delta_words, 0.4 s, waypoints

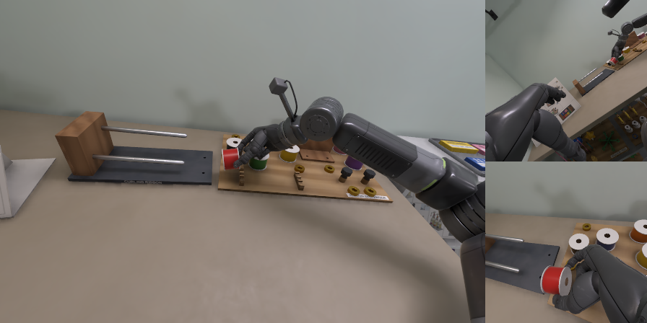R 24 300 426, -67 71 -23, -8 24 97, 33, tips 15 13 125, 15 77 125, 6 45 62, -10 42 56, -22 41 51. L -323 105 -181, 2 87 50, -3 50 -87, 96, tips 15 12 123, 21 -106 124, 4 -106 125, -13 -107 122, -28 -104 102. Base. Head -24 20. Camera 1172, 8 59 81, 99 -13 0

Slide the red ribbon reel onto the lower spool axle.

R left 98 down 24 near 5 tipnear 2 cw 2 tipleft 8 close 16t501512499i501489499m500500500r500500500l500500500 L left 1 B500500500
